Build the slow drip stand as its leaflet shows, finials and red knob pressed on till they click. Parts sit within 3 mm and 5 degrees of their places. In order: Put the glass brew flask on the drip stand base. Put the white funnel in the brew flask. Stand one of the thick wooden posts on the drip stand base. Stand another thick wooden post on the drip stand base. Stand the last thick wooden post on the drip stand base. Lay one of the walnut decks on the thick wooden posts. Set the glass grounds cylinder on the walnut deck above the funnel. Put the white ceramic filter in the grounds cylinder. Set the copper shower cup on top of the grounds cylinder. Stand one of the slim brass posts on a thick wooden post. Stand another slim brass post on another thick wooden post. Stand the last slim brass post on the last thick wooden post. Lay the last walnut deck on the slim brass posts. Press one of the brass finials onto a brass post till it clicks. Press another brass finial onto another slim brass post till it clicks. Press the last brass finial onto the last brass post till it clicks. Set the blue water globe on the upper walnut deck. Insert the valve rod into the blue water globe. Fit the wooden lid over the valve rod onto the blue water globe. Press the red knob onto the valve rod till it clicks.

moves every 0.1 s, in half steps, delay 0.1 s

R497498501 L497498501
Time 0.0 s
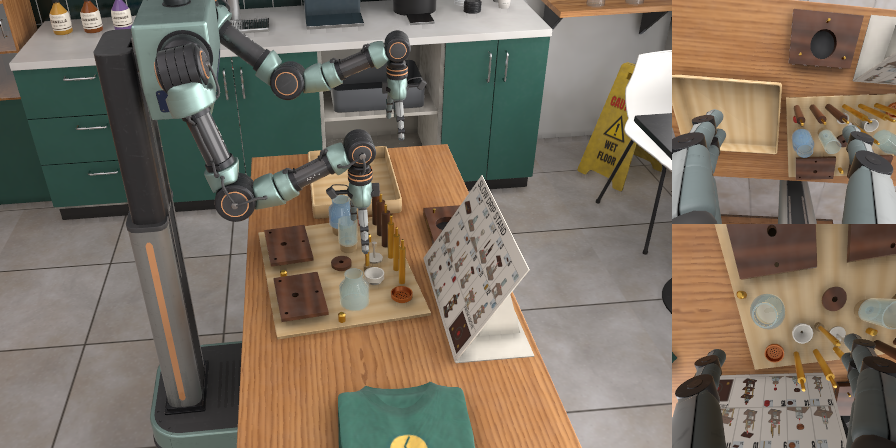C534 R506753629500600500490500600126t500425646i512574647m488574647e431719620 L535728728500600500510500400126t500575645i512426647m488426647e458692731

B499501496
B497502487
B494504474
B492506461
B489509449
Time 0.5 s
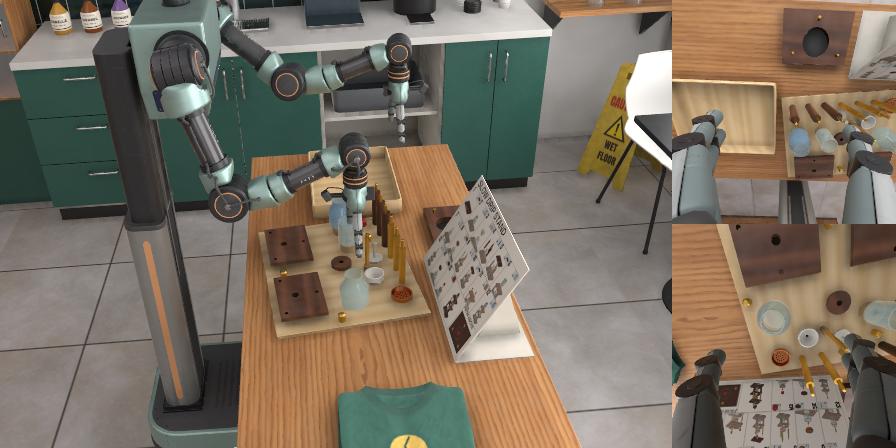C534 R501753623500600500496500600126t500425646i512574647m488574647e427719619 L536728721500600500505500400126t500575645i512426647m488426647e459692729

B487510439
B486511432
B485513426
B484514424
B484513424
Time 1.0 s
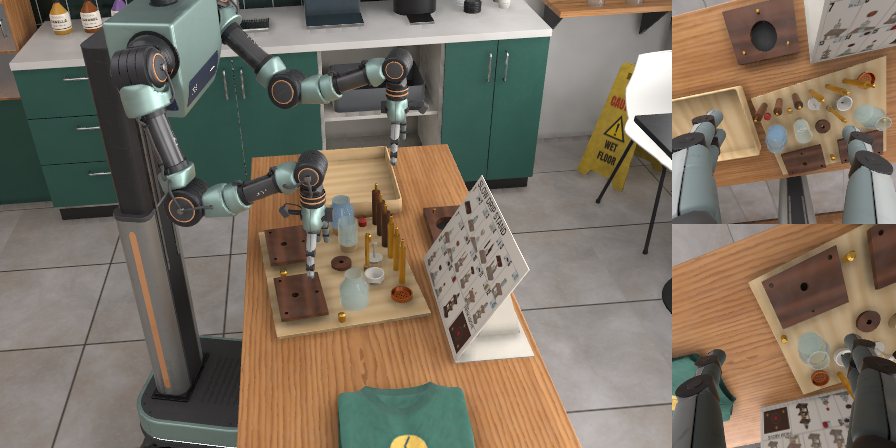C534 R472753601500600500523500597126t500425646i512574647m488574647e397719617 L531728686500600500478500403126t500575645i512426647m488426647e459692713

B484512425
B485512429
B487511436
B489510444
B491507456
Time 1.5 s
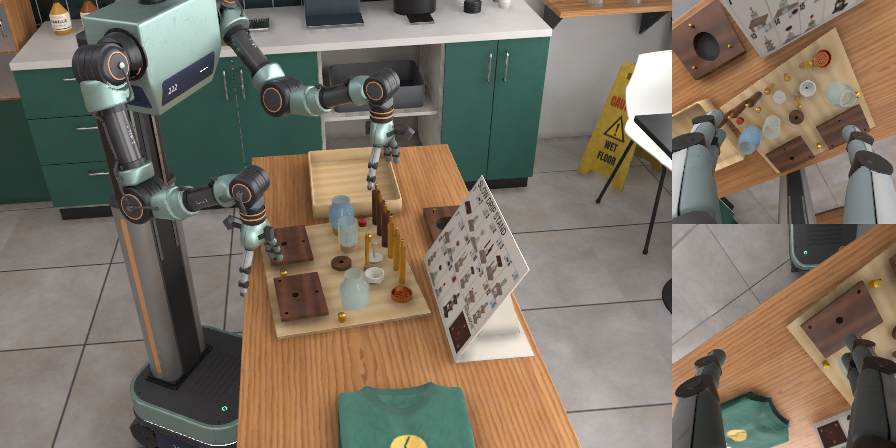C534 R443753589500600500544500590126t500425646i512574647m488574647e376719620 L519728658500600500456500410126t500575645i512426647m488426647e457692702

B493505468
B496503481
B498502491
B499502490
B498505479
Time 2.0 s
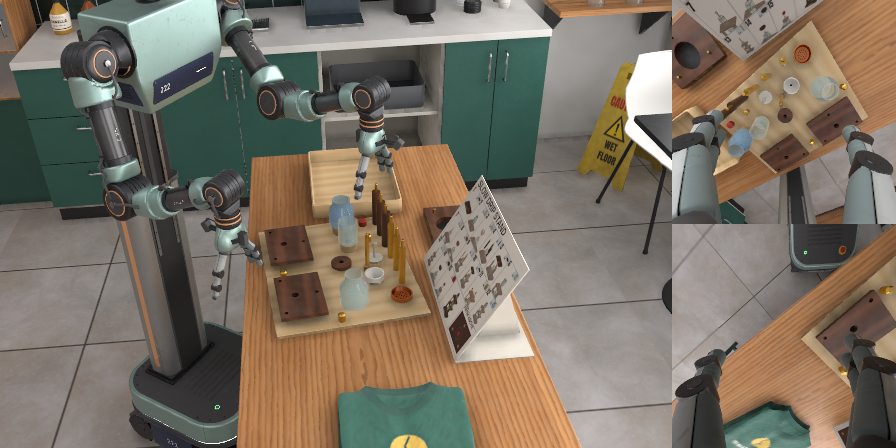C534 R431753586500600500552500585126t500425646i512574647m488574647e365719624 L514728647500600500448500415126t500575645i512426647m488426647e455692696

B497509465
B496512451
B496514442
B496516435
B495519428
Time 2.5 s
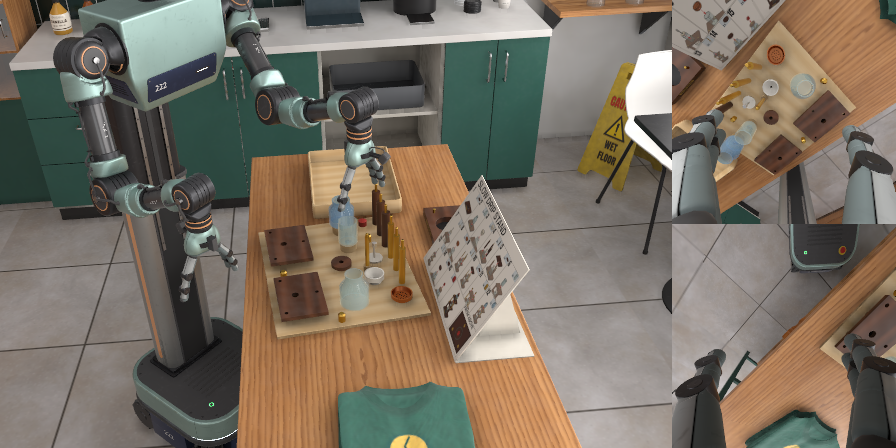C534 R413753583500600500565500576126t500425646i512574647m488574647e356719630 L504728631500600500435500424126t500575645i512426647m488426647e454692689

B495520423
B495519423
B495518424
B495517430
B495516435
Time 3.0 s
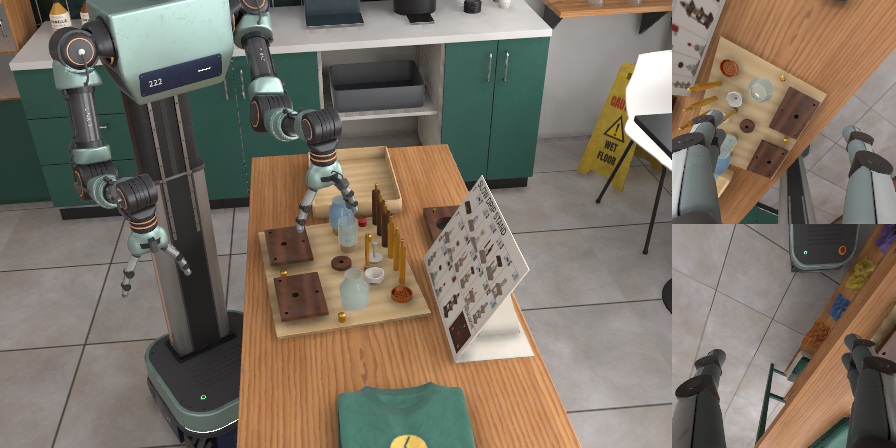C534 R382753586500600500584500555126t500425646i512574647m488574647e340719646 L483728606500600500417500445126t500575645i512426647m488426647e450692676

B496514443
B497511454
B497509466
B498505480
hold
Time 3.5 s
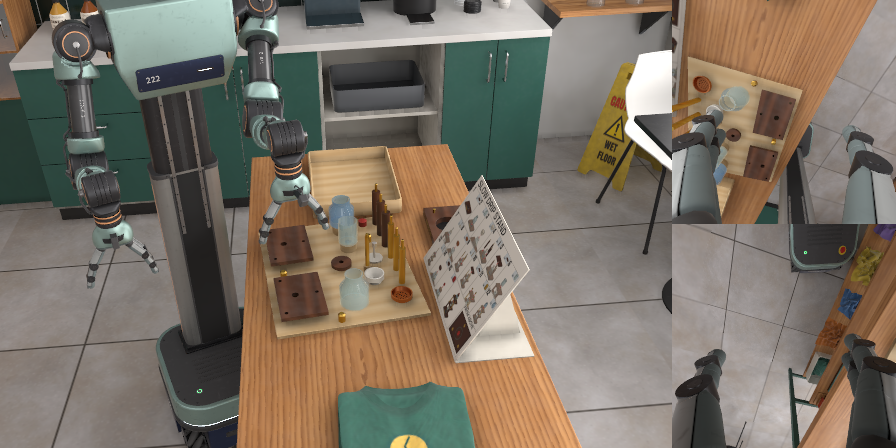C534 R362753592500600500592500539126t500425646i512574647m488574647e331719661 L465728594500600500408500461126t500575645i512426647m488426647e445692668

hold
hold
hold
hold
hold
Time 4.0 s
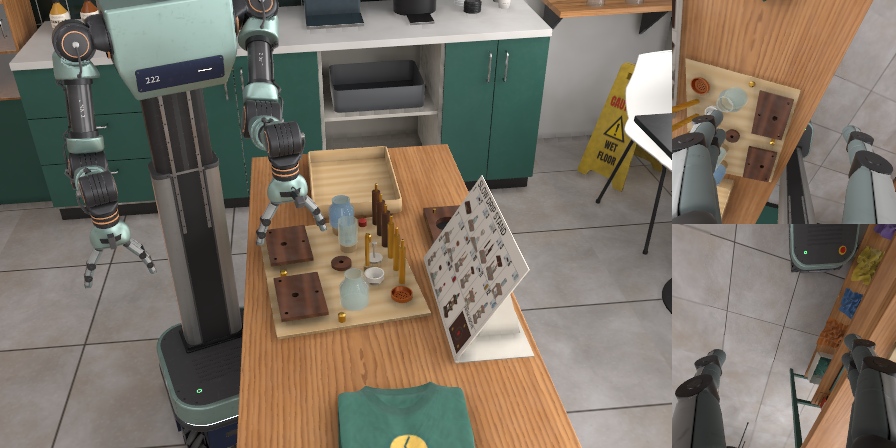C534 R362753591500600500592500539126t500425646i512574647m488574647e331719661 L465728594500600500408500461126t500575645i512426647m488426647e445692668

R501500503 L500500504
R501508503e502510497 L501508503e504508497
R499524502e502526497 L499524502e504524497
R499540502e501540498 L501540503e504536497
R499550502e502544501 L501550503e503544499
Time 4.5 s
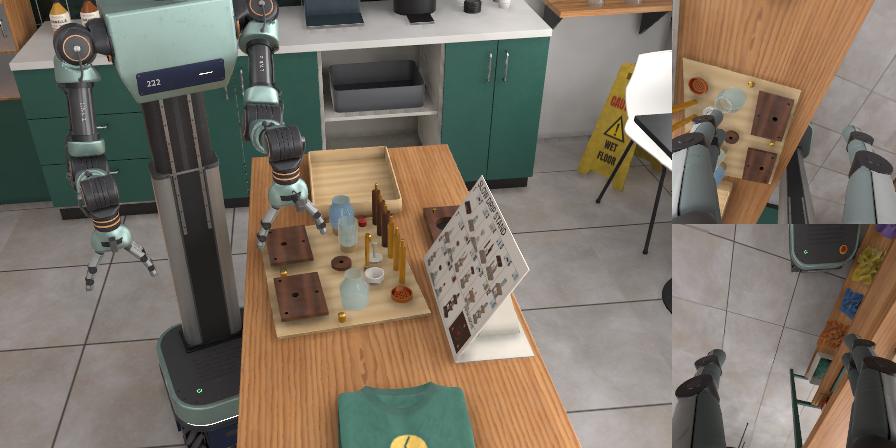C534 R362758592500600500592500539126t500425646i512574647m488574647e331724661 L465733594500600500408500461126t500575645i512426647m488426647e445697668

R501552503e502544501 L501552503e503544499
R501548503e503544499 L501548503e503542499
R501538503e502542497 L501538503e502540497
R501536503e502542497 L500536504e502540497
R501538503e502542497 L498540503e501540498
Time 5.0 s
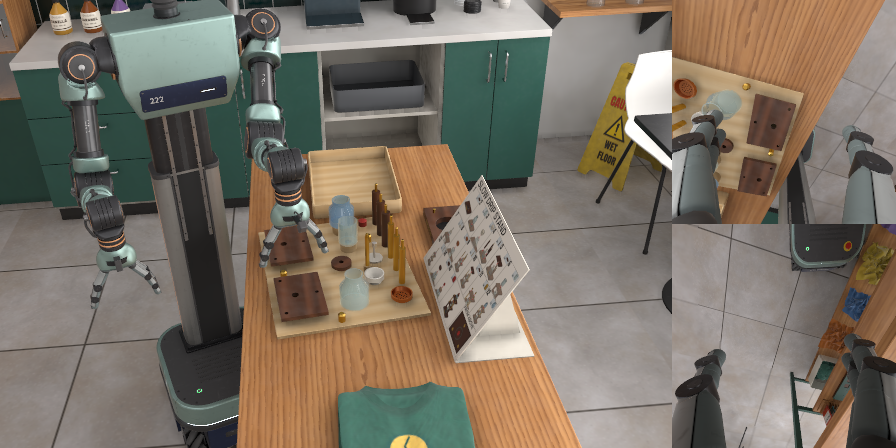C534 R362771592500600500592500539126t500425646i512574647m488574647e331736661 L465746594500600500408500461126t500575645i512426647m488426647e445709668

R499538502e502542497 L499540502e502538497
R499528502e501540494 L501528503e503536495
R499512502 L501510503
hold
R501496503
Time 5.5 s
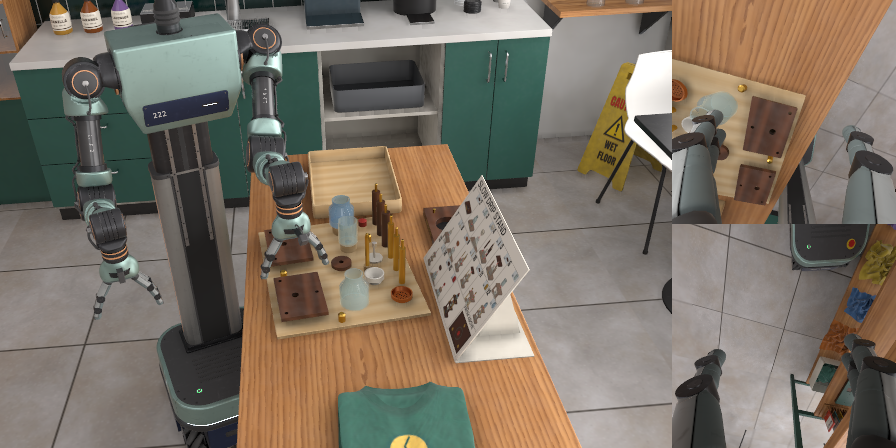C534 R362777591500600500592500539126t500425646i512574647m488574647e331743661 L465752594500600500408500461126t500575645i512426647m488426647e445716668

hold
hold
L517496514t500497500i500504500m500504500
L536496529500498500500t500488500i500512500m500512500
L558508544500496500500t500488500i500512500m500512500
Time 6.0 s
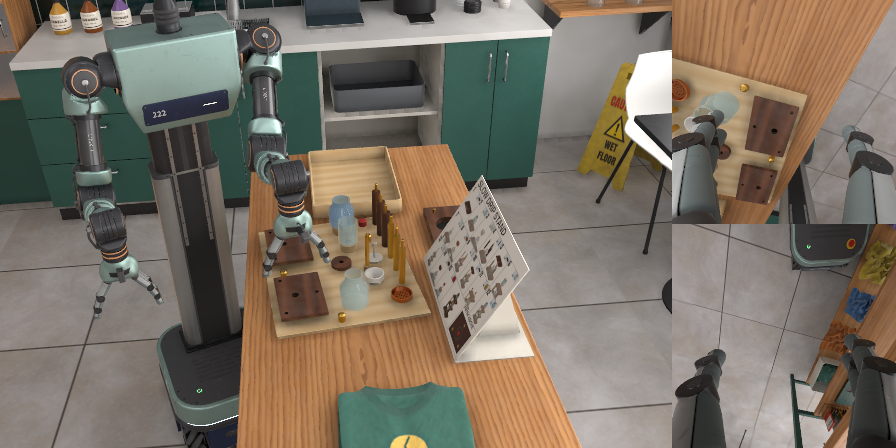C534 R362777592500600500592500539126t500425646i512574647m488574647e331743661 L467751595500600500408500461126t500573646i512428647m488428647e446716668

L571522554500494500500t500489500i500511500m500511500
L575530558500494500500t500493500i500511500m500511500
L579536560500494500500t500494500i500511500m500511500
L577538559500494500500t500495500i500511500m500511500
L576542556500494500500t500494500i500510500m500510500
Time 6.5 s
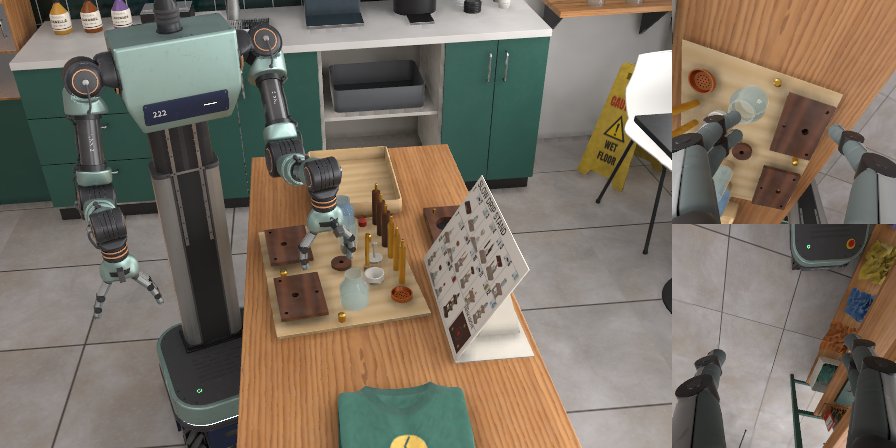C534 R362777592500600500592500539126t500425646i512574647m488574647e331743661 L486759609500600500410500456095t500558646i512447647m488447647e457725678

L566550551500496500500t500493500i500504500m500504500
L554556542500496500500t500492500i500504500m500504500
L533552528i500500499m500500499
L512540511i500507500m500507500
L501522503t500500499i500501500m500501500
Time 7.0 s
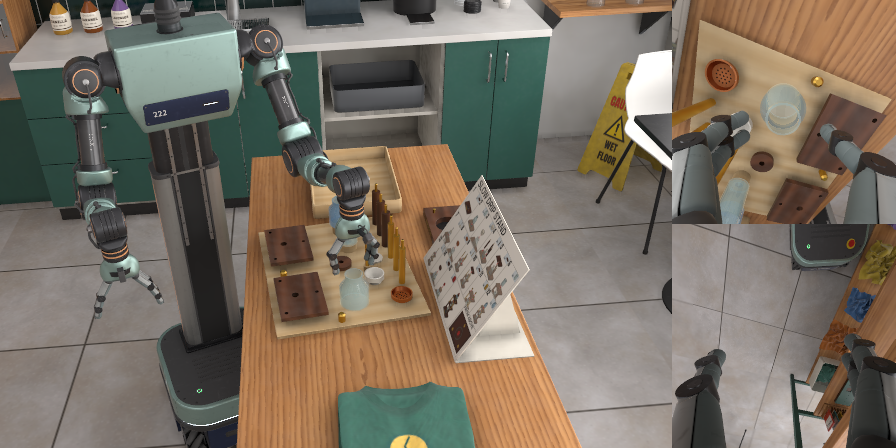C534 R362777592500600500592500539126t500425646i512574647m488574647e331743661 L500772619500600500412500453078t500549646i512454647m488454647e468730689

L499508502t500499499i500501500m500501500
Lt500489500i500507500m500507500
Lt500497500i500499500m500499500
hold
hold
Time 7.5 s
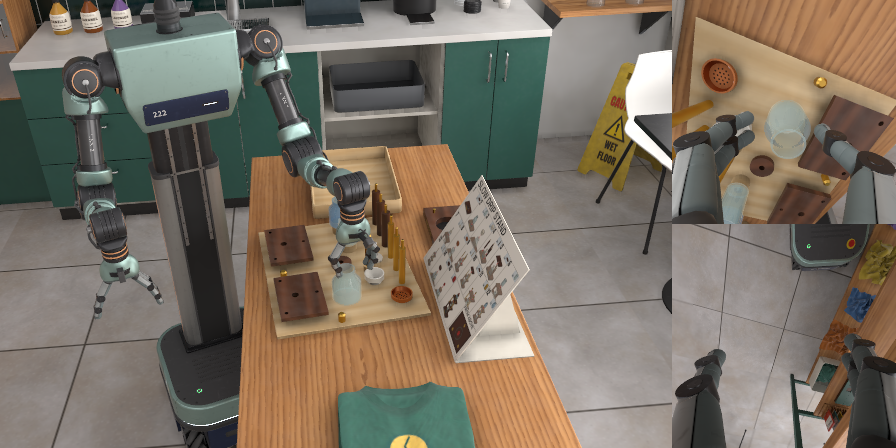C534 R362777592500600500592500539126t500425646i512574647m488574647e331743661 L501774619500600500412500453068t500543646i512459647m488459647e468731690

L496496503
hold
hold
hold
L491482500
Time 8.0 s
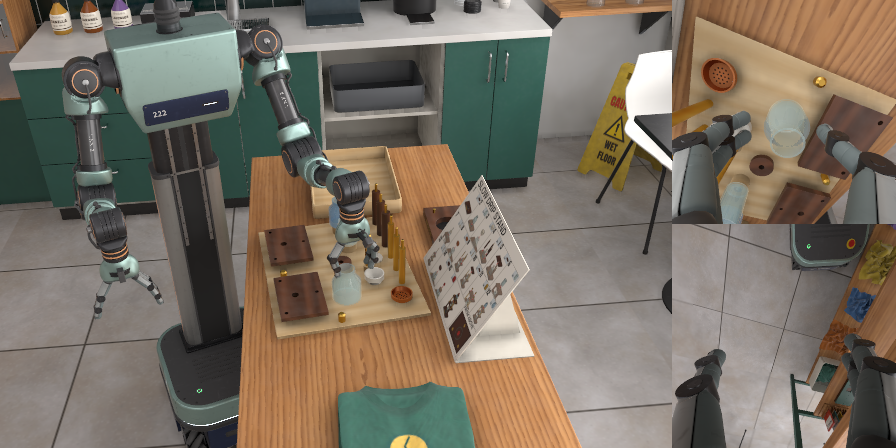C534 R362777592500600500592500539126t500425646i512574647m488574647e331743661 L500774619500600500412500453073t500545645i512456647m488456647e467731690

L480468498
L472462505
L470468517
L480490528
L493512533
